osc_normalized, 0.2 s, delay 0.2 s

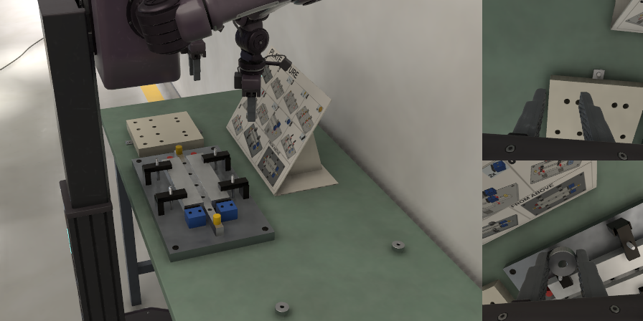R 341 5 208, 0 -1 -100, -37 -93 1, 29. L 301 412 167, 0 0 -100, 0 -100 0, 36. Base. Camera -199 -1433 963, 29 81 -50, 94 -33 0

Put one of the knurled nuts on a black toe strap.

[-0.165, 0.113, -0.186, 0.002, 0.003, 0.233, 1.00, 0.000, 0.000, 0.000, 0.000, 0.000, 0.000, 0.35, 0.000, 0.000, 0.000]
